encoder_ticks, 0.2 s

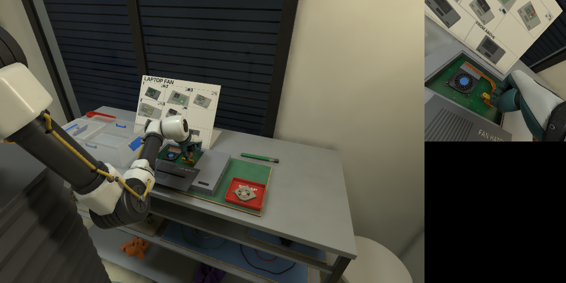R joints 3 21 94 9 -62 22, 464 -385 853, 0 0 -100, 95 -31 0, 0, tips 14 40 124, 17 49 125, 6 44 64, -10 41 57, -22 41 52. Torso joints 441. Base. Camera -274 -514 1406, 84 3 -54, 5 -100 1
2082,2292,3116,2146,1347,2297,0,14,40,124,17,49,125,6,44,64,-10,41,57,-22,41,52,441,0,0,2048

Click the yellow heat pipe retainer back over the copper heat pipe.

2067,2318,3135,2166,1343,2307,0,17,58,117,20,33,117,6,45,63,-10,41,57,-21,42,51,441,0,0,2048
